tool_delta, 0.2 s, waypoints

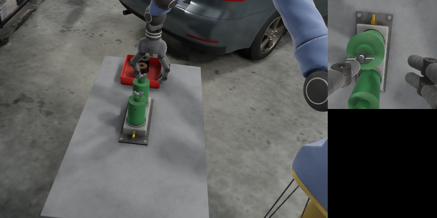R 15 717 1041, -1 100 1, 100 1 -4, 72, tips 0 -46 176, 15 48 178, -15 48 179. Base. Camera 928, 7 65 76, 99 -10 0

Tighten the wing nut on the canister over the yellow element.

R538514501500500500504t500496501i500500500m500500500 B500500500
